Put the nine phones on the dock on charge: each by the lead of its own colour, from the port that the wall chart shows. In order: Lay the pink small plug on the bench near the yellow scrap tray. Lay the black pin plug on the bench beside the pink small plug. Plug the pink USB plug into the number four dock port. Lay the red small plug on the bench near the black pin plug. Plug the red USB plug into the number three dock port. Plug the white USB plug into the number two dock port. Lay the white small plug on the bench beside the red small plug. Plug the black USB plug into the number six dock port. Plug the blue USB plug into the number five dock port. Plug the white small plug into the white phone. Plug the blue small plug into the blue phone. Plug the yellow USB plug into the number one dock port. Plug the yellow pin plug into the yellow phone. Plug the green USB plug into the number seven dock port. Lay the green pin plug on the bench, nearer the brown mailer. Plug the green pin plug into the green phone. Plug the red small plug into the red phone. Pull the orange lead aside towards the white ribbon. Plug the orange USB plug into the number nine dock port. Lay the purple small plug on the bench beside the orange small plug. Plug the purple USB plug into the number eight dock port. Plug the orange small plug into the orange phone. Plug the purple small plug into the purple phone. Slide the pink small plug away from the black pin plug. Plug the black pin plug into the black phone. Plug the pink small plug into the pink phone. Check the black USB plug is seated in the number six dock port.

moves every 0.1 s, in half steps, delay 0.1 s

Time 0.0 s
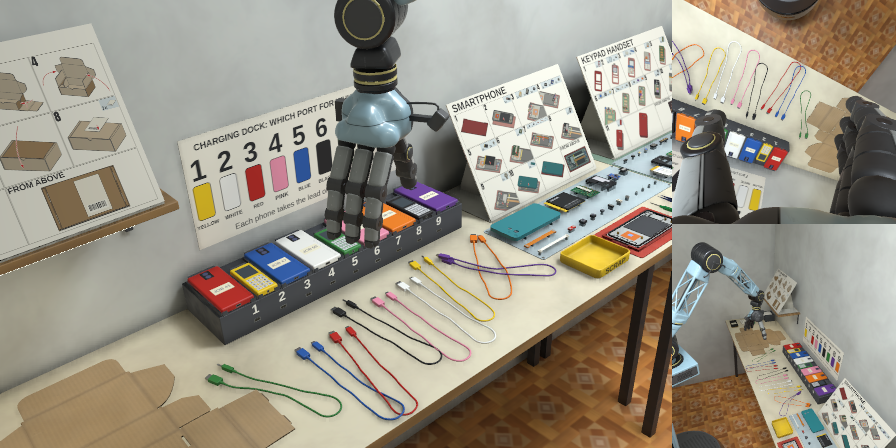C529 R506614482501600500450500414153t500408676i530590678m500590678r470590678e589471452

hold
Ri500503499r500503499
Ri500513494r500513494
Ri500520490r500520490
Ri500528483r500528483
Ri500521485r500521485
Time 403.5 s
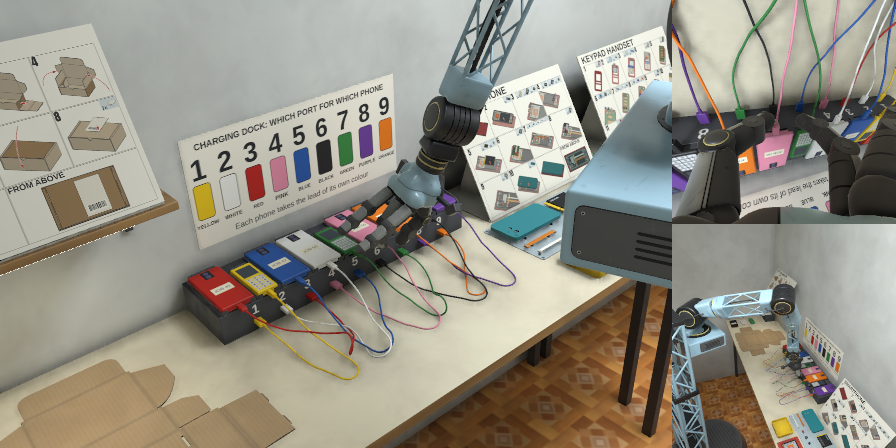C529 R513677562458591506427471438028t500475676i530626656m500526680r470627655e590510550

R495544503e511550512
R492540503e499544508
R493532505e497534507
R498524504e496528505
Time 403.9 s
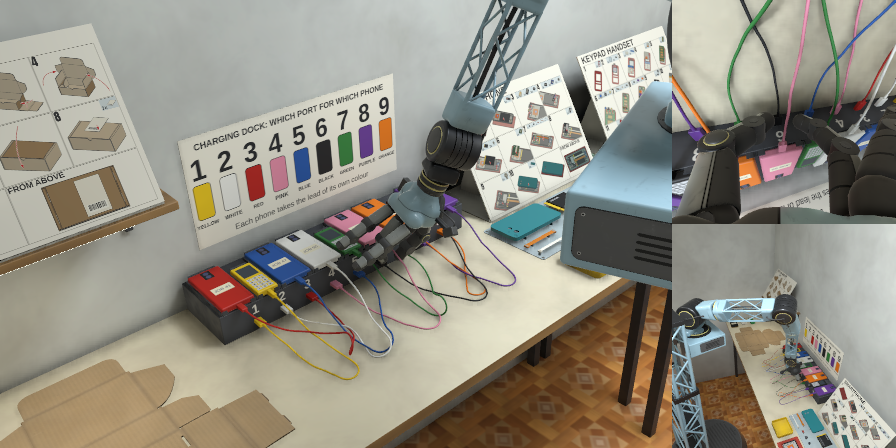C529 R512687563456589510426470440025t500475676i530626656m500523679r470627655e592521553

R500516503e500518503
R498512501e498512501
Re498508501
hold
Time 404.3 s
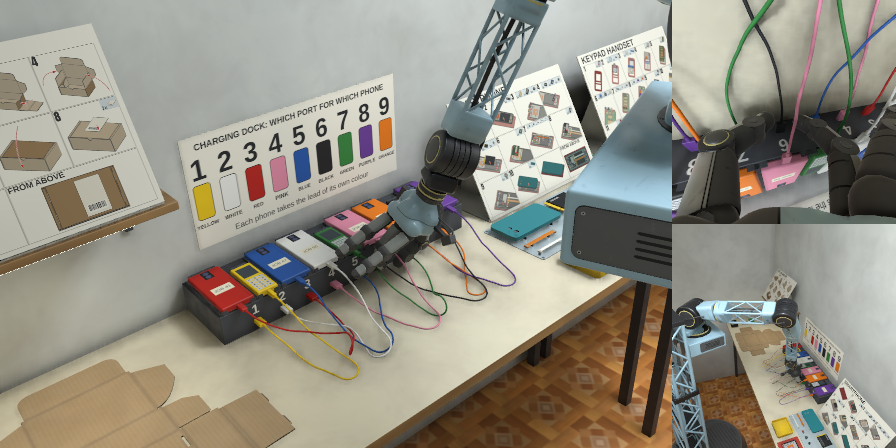C529 R511691563456589510426470440025t500475676i530626656m500523679r470627655e591526553

hold
hold
hold
R500506503
R497512507500502500500
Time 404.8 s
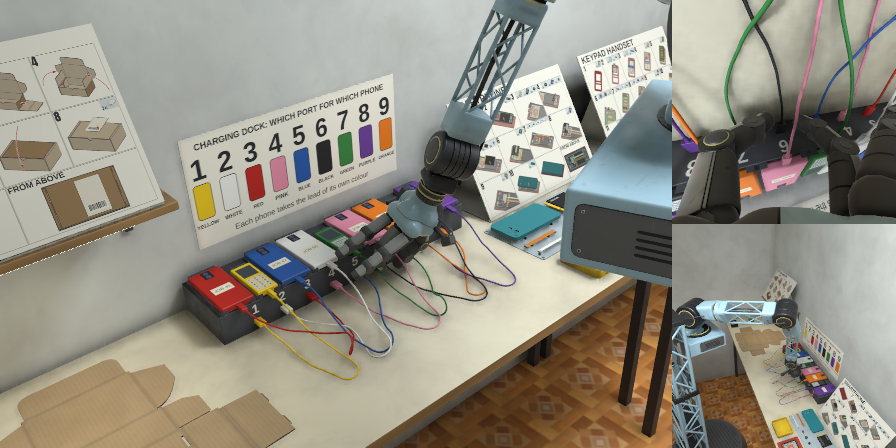C529 R511691563456589511426470440025t500475676i530626656m500523679r470627655e591526553

R497510507
R498506504
hold
hold
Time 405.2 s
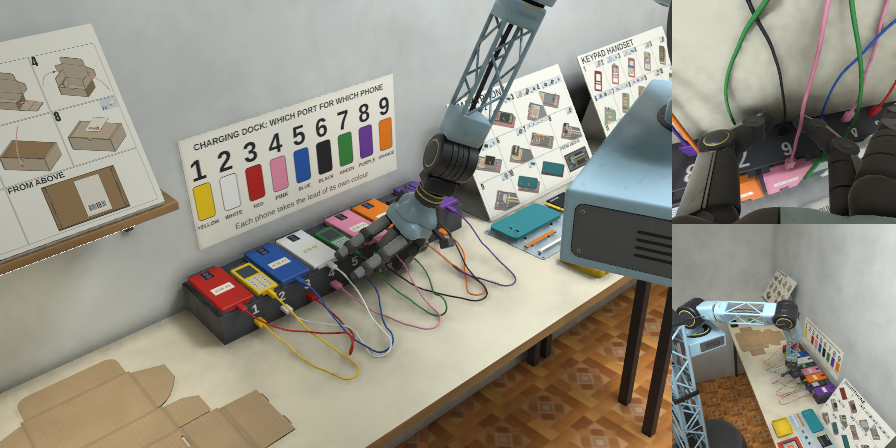C529 R511693565456589511425470441025t500475676i530626656m500523679r470627655e591528554

R500500500
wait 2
Rt500513499m500491499
hold
Rt500514498m500491498
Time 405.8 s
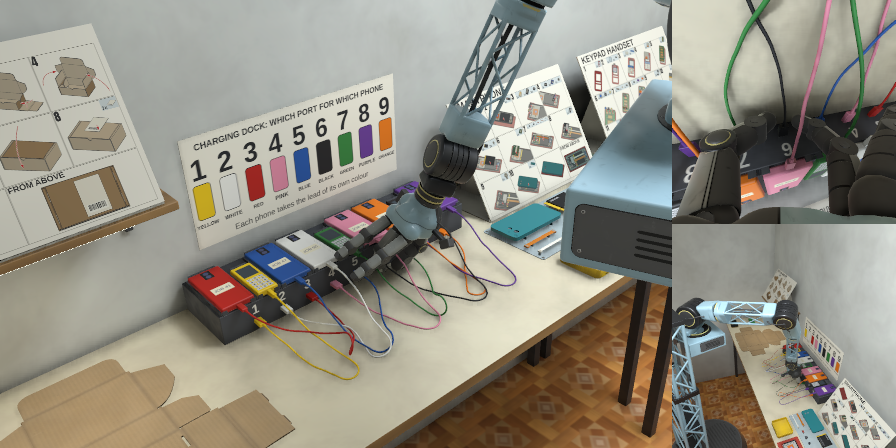C529 R511694565456589511425470441015t500480676i530626656m500518678r470627655e591528554

Rm500490497
Rt500505499m500492498
hold
Rt500505499m500491498
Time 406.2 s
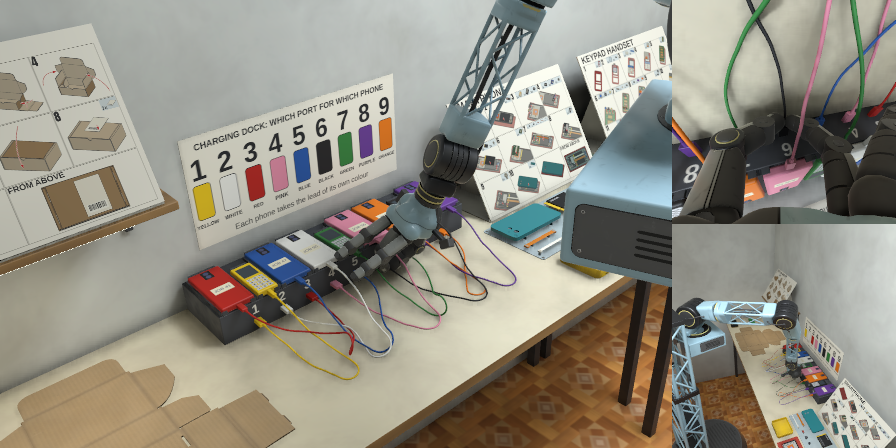C529 R511694565456589511425470441000t500489675i530626656m500511677r470627655e591528554

Rt500508497m500490496
Rt500510496m500488495
Rt500512495
Rt500513494
Rt500514493
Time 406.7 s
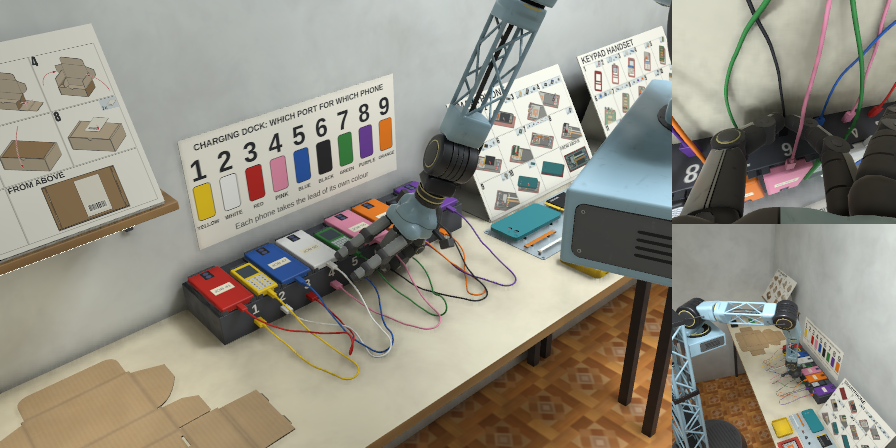C529 R511693565456589511425470441000t500489675i530626656m500511677r470627655e591528554

R498500501
R496500505t500515492
R494500509
R494500512
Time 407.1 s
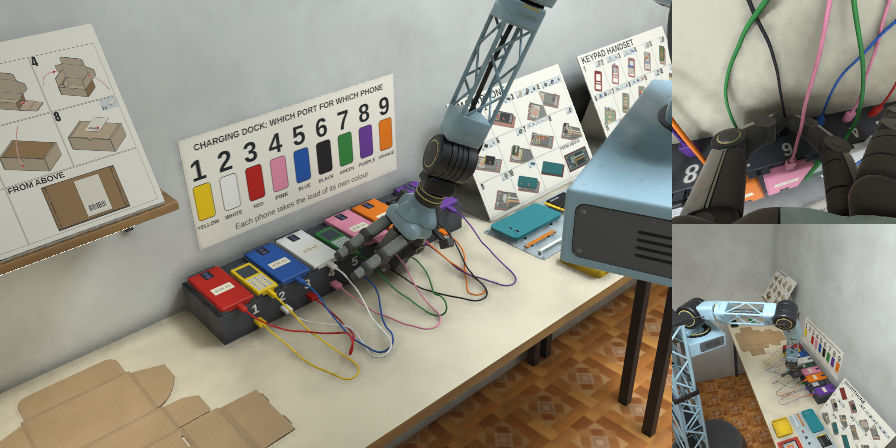C529 R511694565456589511425470441000t500490675i530626656m500511677r470627655e591528554

R492500513t500502499m500491497
R492500513m500488495
Rt500503498
Rm500488495
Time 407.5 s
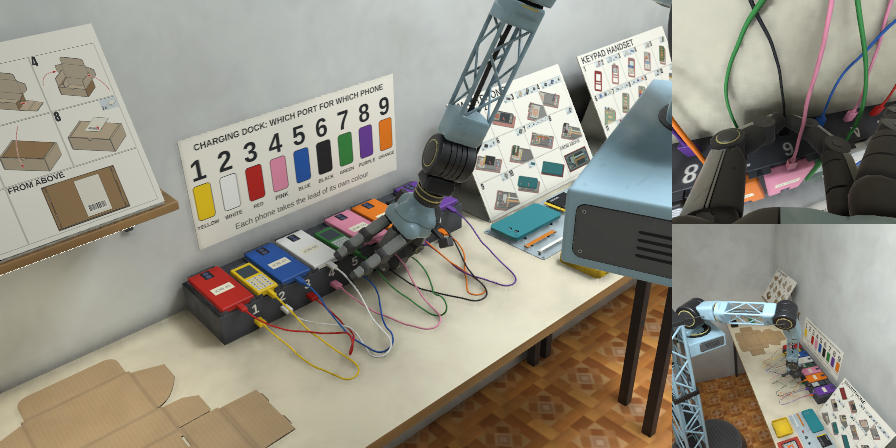C529 R511694566456589510425470441000t500489675i530626656m500510677r470627655e590528554

Rt500506497m500488494
Rt500508497
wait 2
R494498512
R492498513
hold
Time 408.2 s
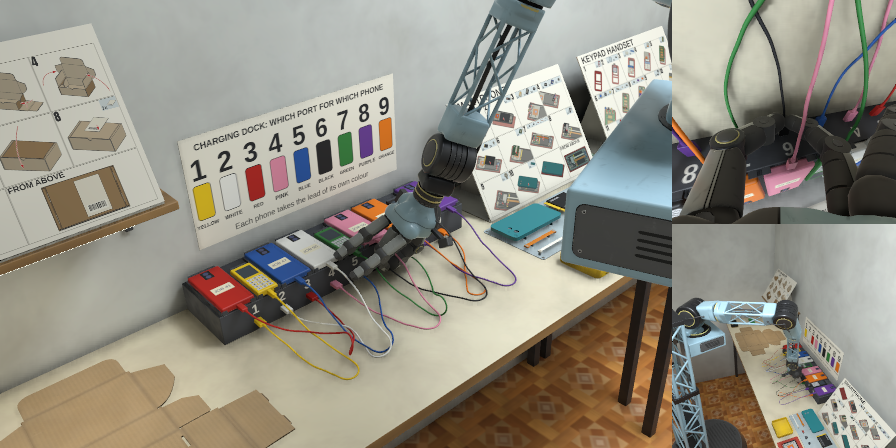C529 R511694566456589510425470441000t500490674i530626656m500510676r470627655e590528554

R492500513
hold
hold
R496498505
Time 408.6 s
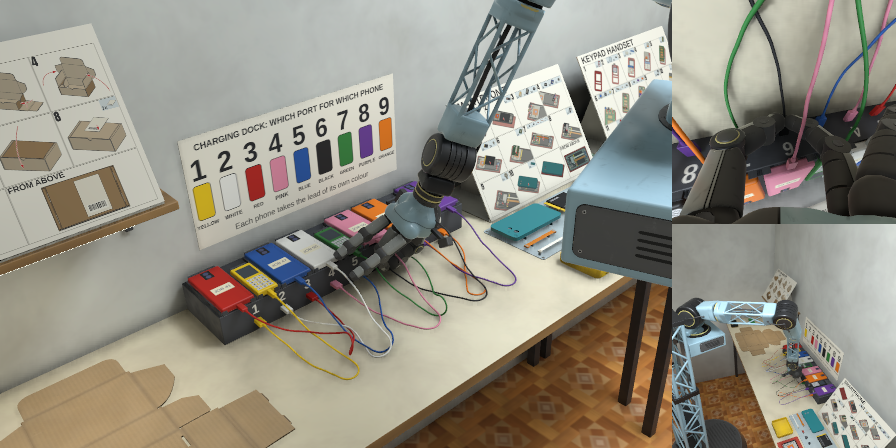C529 R511694566456589510425470441000t500490674i530626656m500510676r470627655e590528554

R500498500
R500500500
hold
hold
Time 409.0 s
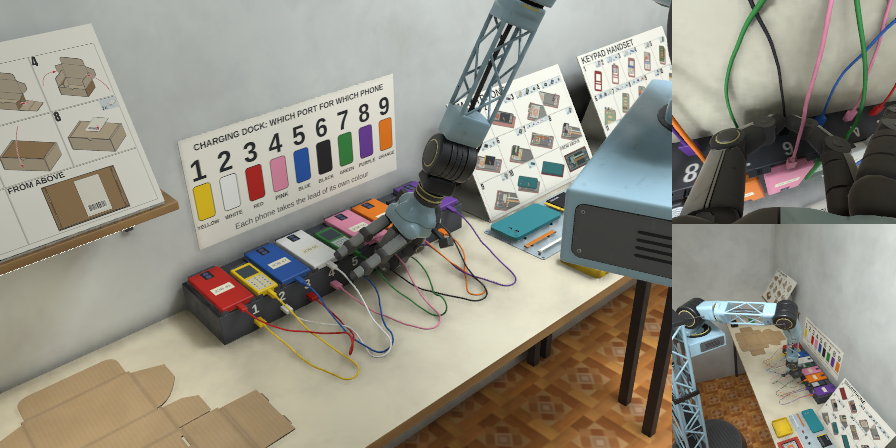C529 R511694565456589511425470441000t500490674i530626656m500510676r470627655e590528554

Rt500490499m500506499
Rt500493497
Rt500492498
Rt500491501m500508501
Rt500494503m500506502
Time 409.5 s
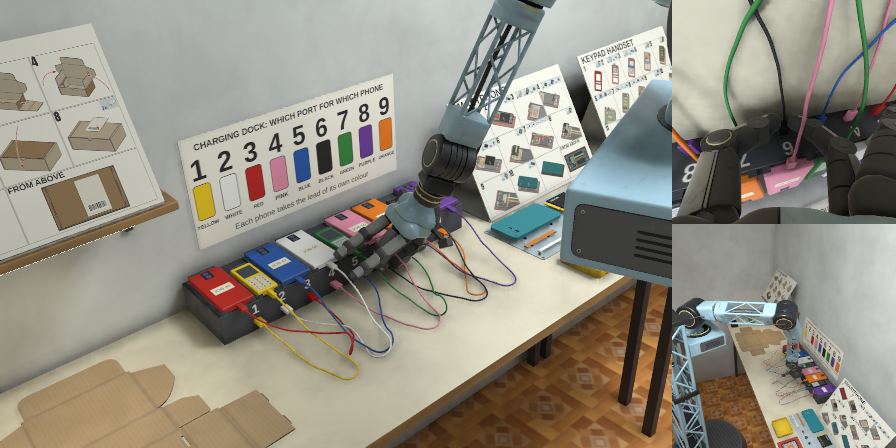C529 R511694566456589511425470441010t500483672i530626656m500516675r470627655e590528554

Rm500504502
hold
Rm500500501
Rt500500501
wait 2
R504488492
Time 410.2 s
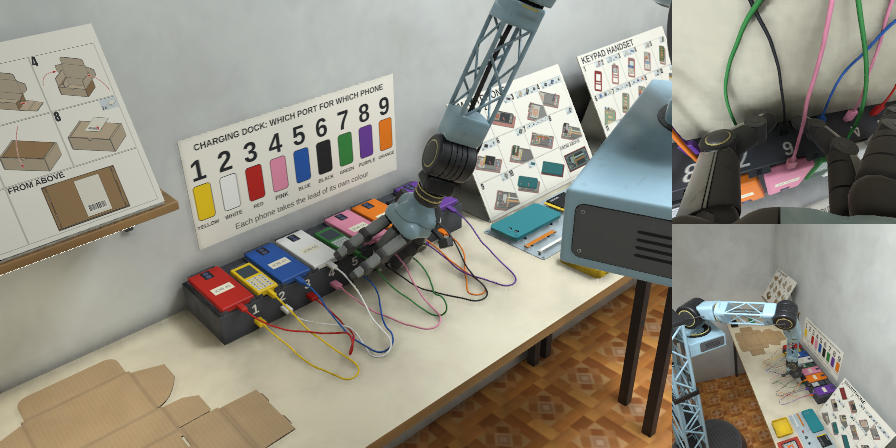C529 R511694566456589511425470441020t500477676i530626656m500521678r470627655e590528554

R507472483
R509454481
R508438487
R511422487e513422484
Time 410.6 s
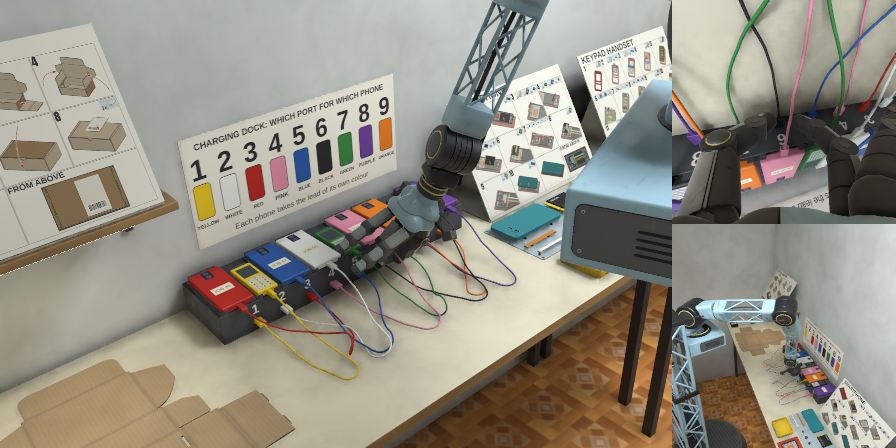C529 R512684562456589511425470441020t500477676i530626656m500521678r470627655e592518552

R513410484500500497500e507408475
R508408470507500493500e472394464
R498410455514502485500e434386451
R489410444521502481500e409384437
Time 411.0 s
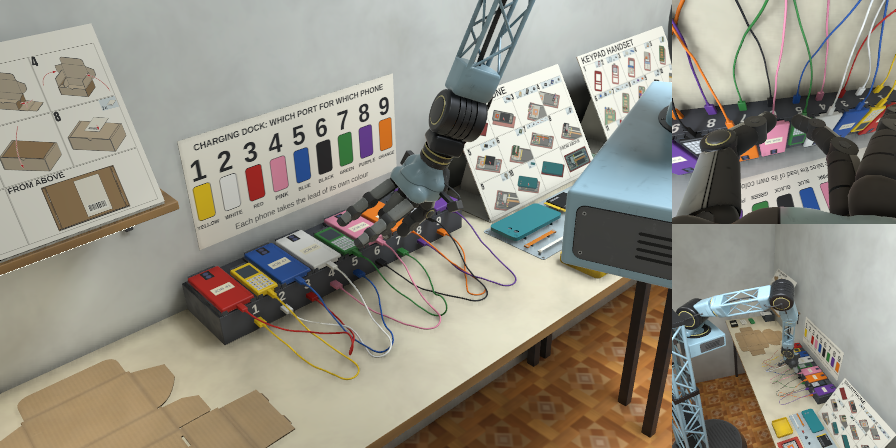C529 R515667557459590515424475440020t500477676i530626656m500521678r470627655e591502548

R490412438523504477500e399388427
R493428446521504481500e401408426
R497448461516502484500e414430434
R495468476509502489500e439458452
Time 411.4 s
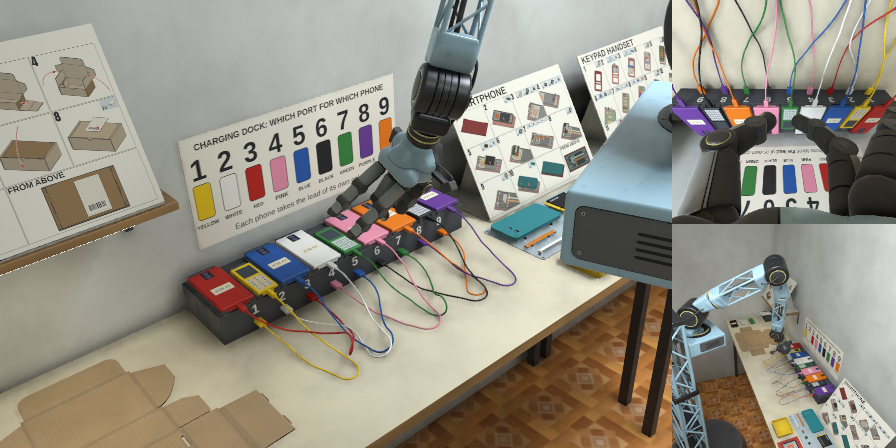C529 R513650546472591529421495439020t500478676i530626656m500521678r470627655e573480534

R497484490e463476472
R498494497e481490487
R499498498502500499500
hold
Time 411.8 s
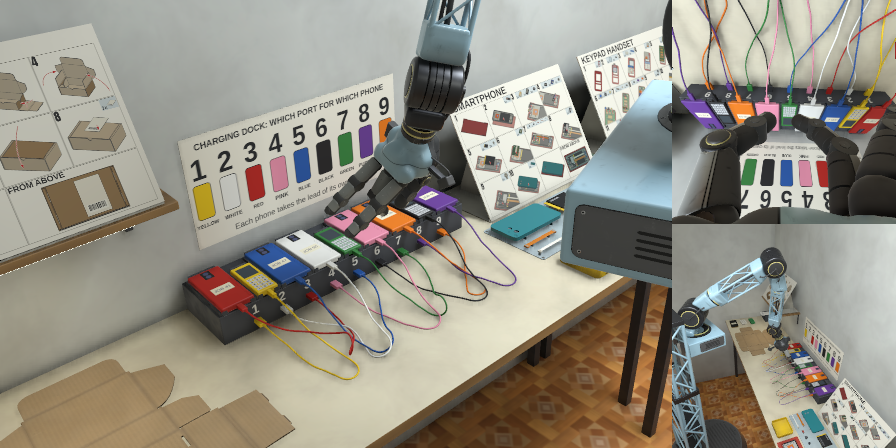C529 R513647544476591532420500440020t500478676i530626656m500521678r470627655e564474527

hold
hold
hold
hold
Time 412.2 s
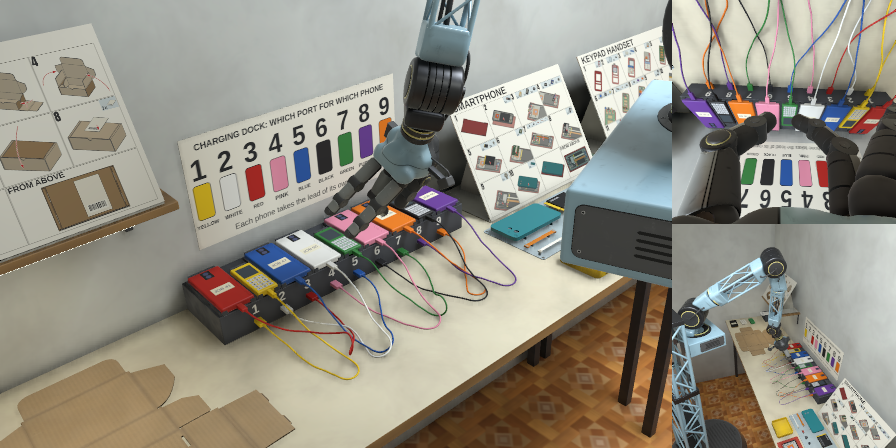C529 R513647544476591533420500440020t500478676i530626656m500521678r470627655e564474527

hold
hold
hold
hold
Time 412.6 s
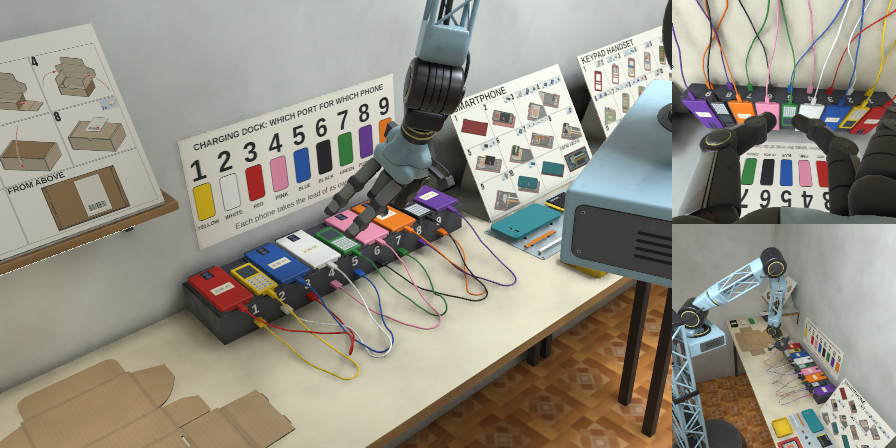C529 R513647544476591533420500440020t500478676i530626656m500521678r470627655e564474527

done
